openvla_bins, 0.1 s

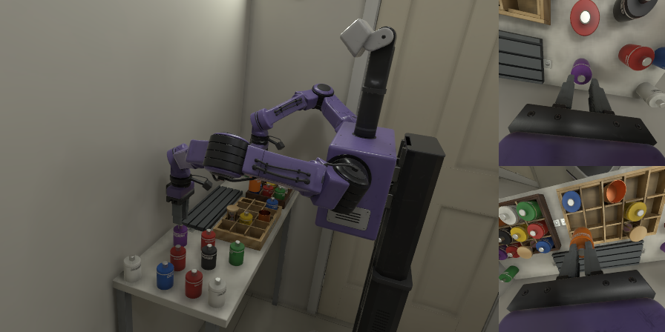R 27 25 1350, -9 93 36, -33 31 -89, 15. L -227 170 1130, -9 93 36, -33 31 -89, 30. Base. Camera 677, 9 -93 -36

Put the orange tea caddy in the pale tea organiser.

128 139 124 128 128 128 24 128 128 128 128 128 128 81 128 128 128
